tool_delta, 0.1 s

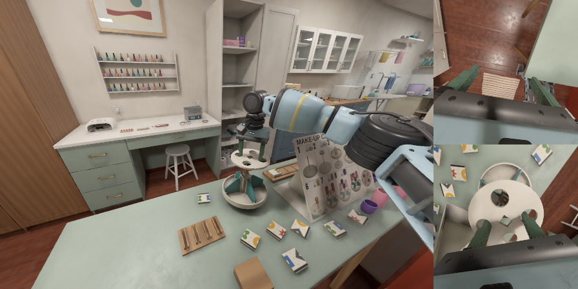R 131 291 487, 0 100 -1, -90 0 44, 66. L -477 304 -53, -1 100 1, 93 0 37, 110. Base. Camera 474, 0 44 90, 100 0 0

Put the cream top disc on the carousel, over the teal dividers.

R488505516500499500490 L500500500 B500500500
